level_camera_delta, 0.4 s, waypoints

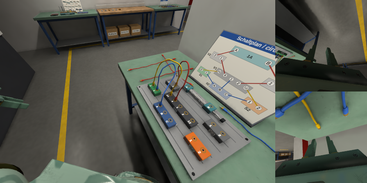R 763 432 -14, 69 70 17, -22 -1 97, 34. L -466 324 231, 21 90 38, -89 1 46, 34. Base. Head 12 47. Camera 503, 0 74 68, 100 0 0

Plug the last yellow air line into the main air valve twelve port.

R500503501500498499500 L500500501 E500500
